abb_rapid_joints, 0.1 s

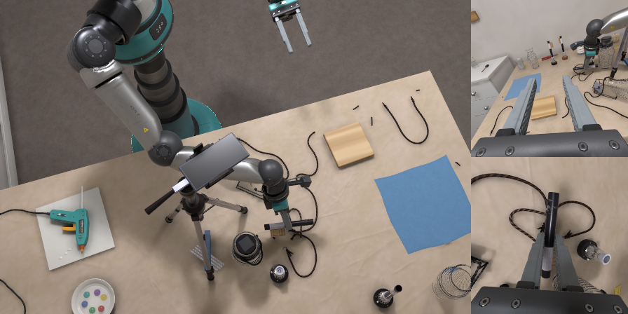R joints 55 22 -60 52 -143 66 -7, 587 -221 66, 36 -17 -92, 54 -77 35, 16. L joints -16 36 16 125 -88 44 -57, 406 180 291, 73 -67 -16, -68 -71 -18, 42. Torso joints 291. Camera 715 -616 1582, -22 31 -93, 87 49 -5
T_ROB_R: MoveAbsJ [54.7,22.4,-60.3,52.2,-143.2,66.4,-7.5], vmax, fine, tool0;
T_ROB_R: g_MoveTo 15.7;
T_ROB_L: MoveAbsJ [-16.2,35.7,15.9,125.0,-88.4,44.1,-57.3], vmax, fine, tool0;
T_ROB_L: g_MoveTo 42.0;
Set_torso [290.7];

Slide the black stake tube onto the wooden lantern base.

T_ROB_R: MoveAbsJ [54.7,23.5,-61.1,57.6,-140.7,65.8,-13.9], vmax, fine, tool0;
T_ROB_R: g_MoveTo 9.2;
T_ROB_L: MoveAbsJ [-6.9,41.5,7.7,120.6,-93.4,47.5,-49.4], vmax, fine, tool0;
